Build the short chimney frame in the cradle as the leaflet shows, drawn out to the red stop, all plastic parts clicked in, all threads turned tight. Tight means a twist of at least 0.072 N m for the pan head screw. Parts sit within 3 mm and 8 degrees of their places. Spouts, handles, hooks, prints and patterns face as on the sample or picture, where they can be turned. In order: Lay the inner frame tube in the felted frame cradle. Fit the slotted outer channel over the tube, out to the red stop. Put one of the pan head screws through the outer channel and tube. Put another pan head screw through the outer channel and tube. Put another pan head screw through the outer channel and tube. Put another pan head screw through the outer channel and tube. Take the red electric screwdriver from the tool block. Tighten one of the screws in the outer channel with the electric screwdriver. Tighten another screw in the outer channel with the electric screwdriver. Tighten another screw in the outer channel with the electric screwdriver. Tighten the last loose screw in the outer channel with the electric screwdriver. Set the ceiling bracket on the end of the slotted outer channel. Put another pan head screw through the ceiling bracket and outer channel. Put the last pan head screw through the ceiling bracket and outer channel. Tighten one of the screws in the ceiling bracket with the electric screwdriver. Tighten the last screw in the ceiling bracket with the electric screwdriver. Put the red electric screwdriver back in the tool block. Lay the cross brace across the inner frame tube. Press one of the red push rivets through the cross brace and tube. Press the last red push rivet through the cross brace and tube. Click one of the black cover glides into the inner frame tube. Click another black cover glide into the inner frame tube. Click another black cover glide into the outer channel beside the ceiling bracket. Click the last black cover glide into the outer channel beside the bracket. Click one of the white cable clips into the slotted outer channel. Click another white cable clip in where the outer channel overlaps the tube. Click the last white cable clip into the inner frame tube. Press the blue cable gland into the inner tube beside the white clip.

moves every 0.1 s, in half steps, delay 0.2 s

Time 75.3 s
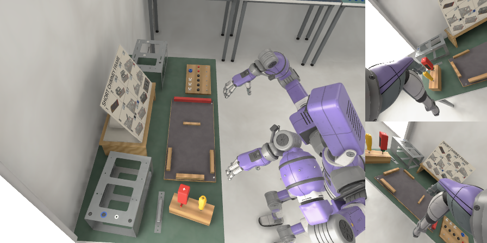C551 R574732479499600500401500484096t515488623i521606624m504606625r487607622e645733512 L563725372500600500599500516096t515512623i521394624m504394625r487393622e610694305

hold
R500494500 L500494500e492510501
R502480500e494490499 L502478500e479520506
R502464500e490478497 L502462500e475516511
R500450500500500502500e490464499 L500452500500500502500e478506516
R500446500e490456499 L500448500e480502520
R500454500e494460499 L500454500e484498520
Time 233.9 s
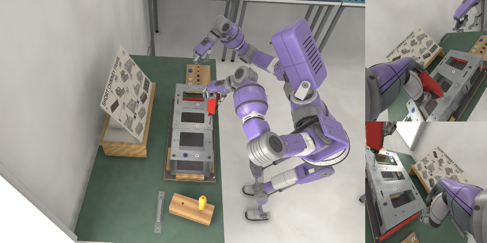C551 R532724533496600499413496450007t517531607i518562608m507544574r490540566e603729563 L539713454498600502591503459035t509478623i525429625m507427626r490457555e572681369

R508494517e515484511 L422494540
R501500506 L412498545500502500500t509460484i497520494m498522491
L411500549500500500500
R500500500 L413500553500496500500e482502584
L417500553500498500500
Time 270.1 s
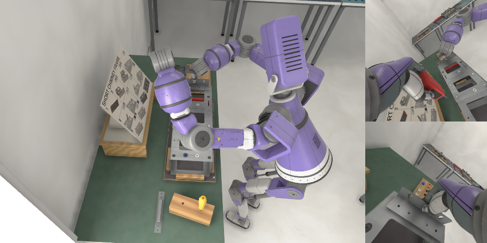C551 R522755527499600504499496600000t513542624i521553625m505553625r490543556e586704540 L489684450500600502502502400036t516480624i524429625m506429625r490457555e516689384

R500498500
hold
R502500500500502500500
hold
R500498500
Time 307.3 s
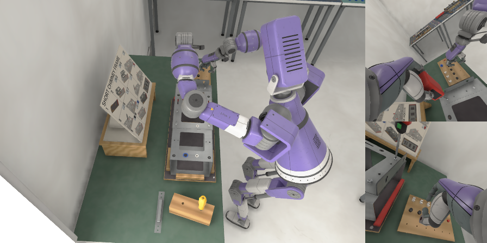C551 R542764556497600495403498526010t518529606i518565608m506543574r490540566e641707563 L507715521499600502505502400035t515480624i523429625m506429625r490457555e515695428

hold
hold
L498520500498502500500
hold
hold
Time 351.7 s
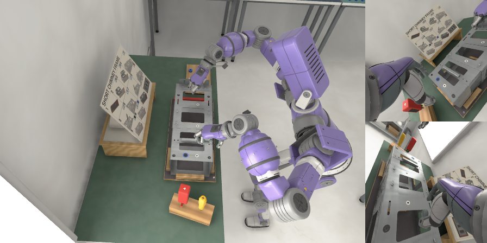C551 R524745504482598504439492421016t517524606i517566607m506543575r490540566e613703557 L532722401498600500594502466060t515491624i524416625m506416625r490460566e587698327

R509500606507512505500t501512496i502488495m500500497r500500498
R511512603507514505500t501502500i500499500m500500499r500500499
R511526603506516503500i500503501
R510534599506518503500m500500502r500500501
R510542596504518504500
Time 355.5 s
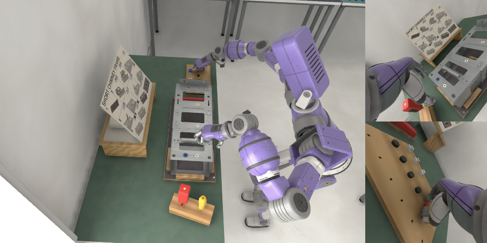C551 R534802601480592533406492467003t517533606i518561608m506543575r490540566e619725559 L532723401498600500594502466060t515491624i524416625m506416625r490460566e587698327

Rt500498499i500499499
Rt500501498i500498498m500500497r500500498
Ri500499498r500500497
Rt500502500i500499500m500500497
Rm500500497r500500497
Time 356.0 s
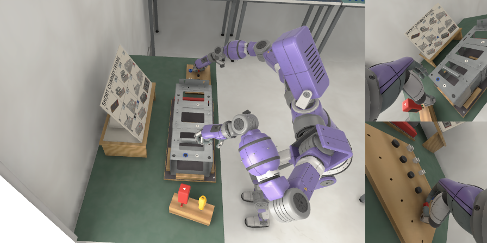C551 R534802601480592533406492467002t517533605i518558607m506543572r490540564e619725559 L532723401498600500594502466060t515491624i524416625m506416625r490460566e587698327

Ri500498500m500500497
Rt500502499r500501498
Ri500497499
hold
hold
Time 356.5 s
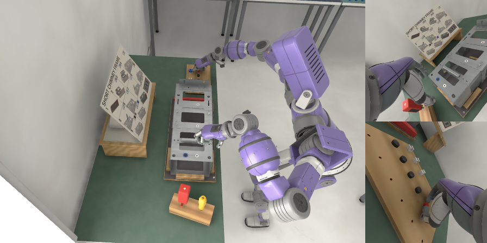C551 R534802601480592533406492467002t517534606i518558608m506543569r490541561e619725559 L532723401498600500594502466060t515491624i524416625m506416625r490460566e587698327

R500494500
R500488500
R500482498
R497476494500498500500
R494460482500494500500
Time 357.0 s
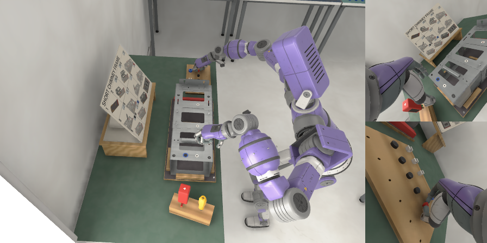C551 R533799600480592533406492467001t517534606i518558608m507543569r490541561e620724559 L532723401498600500594502466060t515491624i524416625m506416625r490460566e587698327

R489444467500488500500
R483432451498484500500
R480426440498480500500
R477426434500478500500
R475426430500476498500
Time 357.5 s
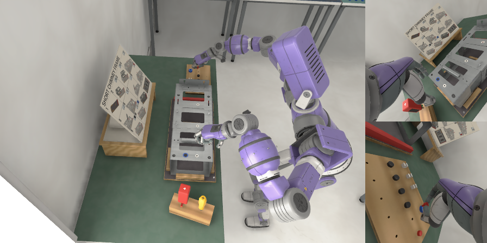C551 R530784590476592530411492456001t517534606i518558608m507543569r490541561e626718561 L532723401498600500594502466060t515491624i524416625m506416625r490460566e587698327

R475428430498476498500
R477430430498478500500
R476434426500480500500
R476436424500482500500
R474438420498484500500
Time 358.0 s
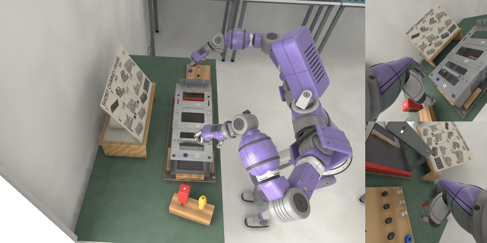C551 R523764570471592525422492438001t517534606i518558608m507543569r490541561e626714561 L532723401498600500594502466060t515491624i524416625m506416625r490460566e587698327

R475442416498486500500
R475448412500490500500
R477456410500494500500
R476462406
R478470406498504500500
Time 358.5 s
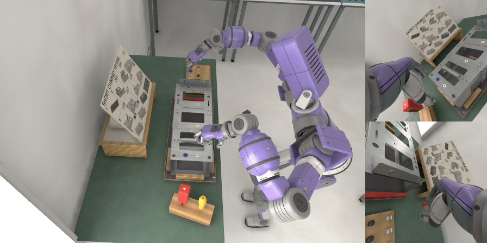C551 R516749547468592522430492429001t517534606i518558608m507543569r490541561e620711560 L532723401498600500594502466060t515491624i524416625m506416625r490460566e587698327

R480478400498508500500e463482490
R480486398500510500500e458480484
R480492398500512500500e452484481
R482498397500510500500e447486475
R482500399500508500500
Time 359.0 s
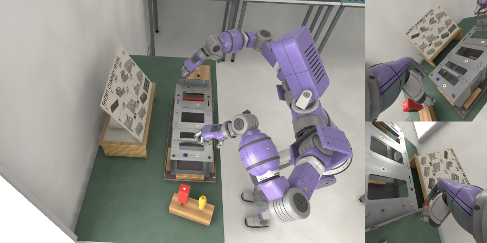C551 R511743519470592524425492435001t517534606i518558608m507543569r490541561e609707556 L532723401498600500594502466060t515491624i524416625m506416625r490460566e587698327

R482504397498506500500
R482508397498504500500
R484510397
R484510399e439488452
R484512399500498500500
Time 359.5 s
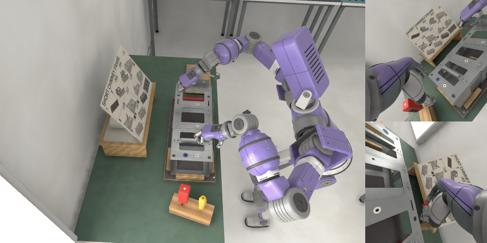C551 R505744491471592525421492439001t517534606i518558608m507543569r490541561e592705546 L532723401498600500594502466060t515491624i524416625m506416625r490460566e587698327

R484514399
R482518401500496500500
R482520399
R484520399500496500500e451500429
R484522401500494502500
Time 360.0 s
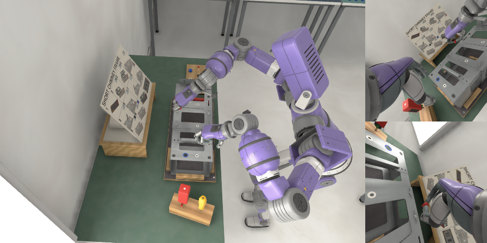C551 R501749463471593525423493437001t517534606i518558608m507543569r490541561e576705529 L532723401498600500594502466060t515491624i524416625m506416625r490460566e587699327

R484524401500494502500
R484530405500496500500
R485530415498496500500e470514427
R492530439
R496524464t501502500i501496498m500501499r500500499
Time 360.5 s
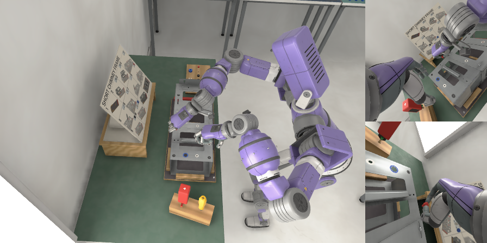C551 R496756437470593523426493434001t517534606i518558608m507543569r490541561e565708508 L532723401498600500594502466060t515491624i524416625m506416625r490460566e587698327

R498516484t501501500i501497498
hold
hold
hold
hold
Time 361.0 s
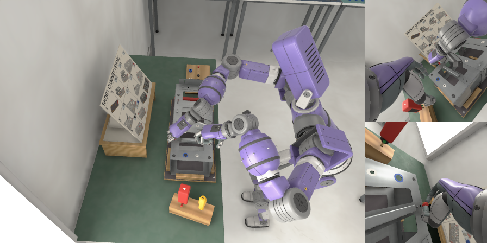C551 R496759432470593523426492433002t518533606i519557607m506544568r490541560e563710504 L532723401498600500594502466060t515491624i524416625m506416625r490460566e587698327

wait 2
R498504500504500504500
R498508498509500507500
R498510496507498505500
R498508498502500504500
R498508500502500502500
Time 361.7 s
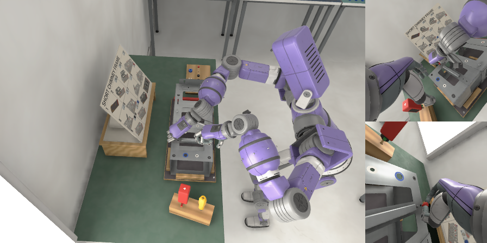C551 R495760432467591526426492433002t518533606i519557607m506544568r490541560e563710503 L532723401498600500594502466060t515491624i524416625m506416625r490460566e587698327

R500508500
R500510500
R500512502
hold
hold
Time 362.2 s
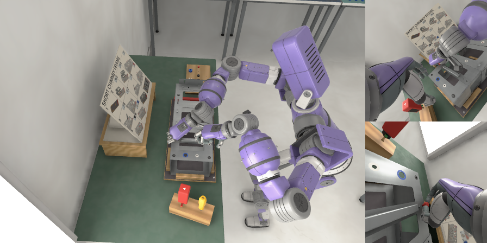C551 R495762432466590527427492433002t518533607i519557607m506544568r490541560e563711502 L532723401498600500594502466060t515491624i524416625m506416625r490460566e587698327

R500500500
hold
Ri500498500
Rt500501500i500499500
Rt500499500i500501500
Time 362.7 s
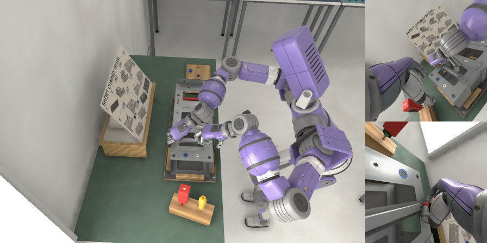C551 R495763432466590527427492433002t518533607i519557607m506544568r490541560e563711502 L532723401498600500594502466060t515491624i524416625m506416625r490460566e587698327

Rt500498500i500501499
Rt500497500i500502499
Rt500497500i500503500
Rt500496500i500503500
hold
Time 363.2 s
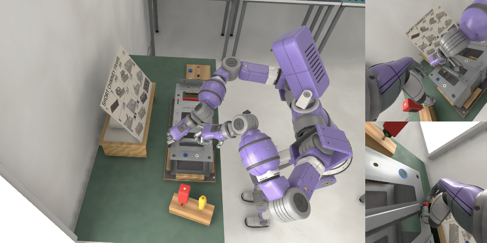C551 R495763432466590527427492433006t518531606i519559607m506544568r490541560e563711502 L532723401498600500594502466060t515491624i524416625m506416625r490460566e587698327

hold
Rt500499500
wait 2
R498494500493500493500
R498488500488500485500
R496484502484500480500t500502500i499502500m500500502r500500502
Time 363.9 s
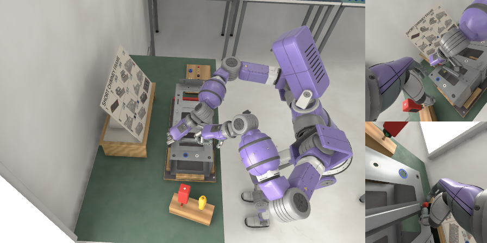C551 R495763432466590527427493433010t518527606i519562607m506544568r490541560e563711503 L532723401498600500594502466060t515491624i524416625m506416625r490460566e587698327

R494484501479500474500m500499504r500499504
R489490493479498472500m500499505r500499505
R487496487479498474500
R489500487482500478500t499500500m500500502r500500502
R491502491484500482500
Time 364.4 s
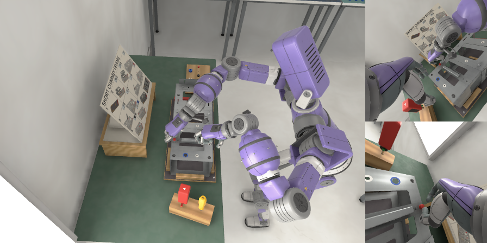C551 R494760431488599510426498433009t518529606i518564607m507543572r490540564e563713501 L532723401498600500594502466060t515491624i524416625m506416625r490460566e587698327

R493506495489500489500m500500501
R496514498495500494500
R500518500
R500518500e498502498
R500526500
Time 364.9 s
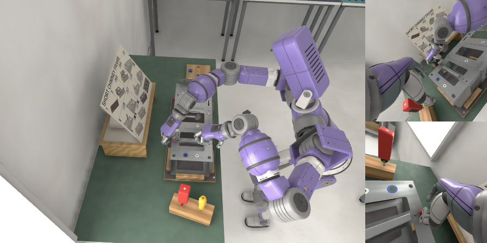C551 R492762429500600500426500433009t517530606i518564607m507543574r490540566e562716498 L532723401498600500594502466060t515491624i524416625m506416625r490460566e587698327

R500530498t501499502
R498530498i500500501
hold
R498528498t501498504
Rt501498505
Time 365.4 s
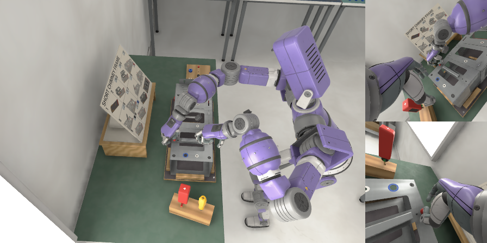C551 R493763429500600500426500433007t517531603i518564608m507543574r490540566e562716498 L533722401498600500594502466060t515491624i524416625m506416625r490460566e587698327

Rt501497506
hold
R498524498t502495507i500501499
R498498498t502494507
R498470504t502494507i500501500
R503454528500506502500t502494505
R510452555502510504500t500500499
R514464579502514504500t499503496e519472568
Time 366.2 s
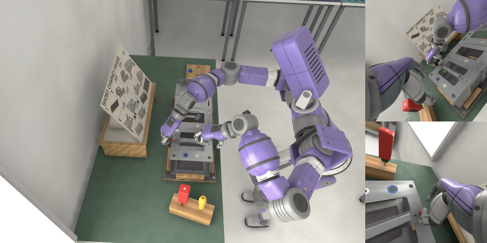C551 R492758430500600500426500433013t519526610i518565608m507543574r490540566e563713501 L532723401498600500594502466060t515491624i524416625m506416625r490460566e587698327

R515474593502518504500e528476582
R516480601504518504500e537482585
R518484601504518504500e538490577
R516486603504518504500e539490570
R516488599504518502500e540492562
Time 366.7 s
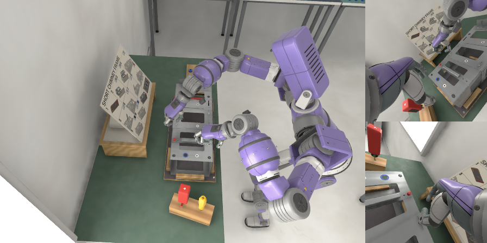C551 R496750453496600503416499445011t518528607i518565608m507543574r490540566e571707522 L532723401498600500594502466060t515491624i524416625m506416625r490460566e587698327

R516488601506518501500e544492560
R516490601506516503500e546498558
R518490603506514503500e550496555
R518488601506514503500
R516486603506512503500
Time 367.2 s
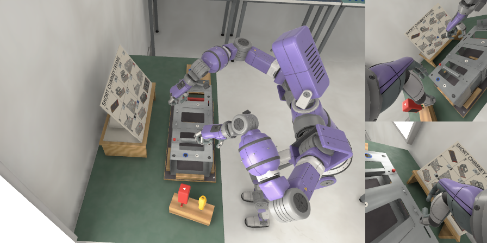C551 R501747481494599508409498460011t518528607i518565608m507543574r490540566e584706539 L532723401498600500594502466060t515491624i524416625m506416625r490460566e587698327

R518494601506510501500
R518490599506508503500
R520490598506506503500
R520492598506504503500e552500533
R520498600508504503500e555502531
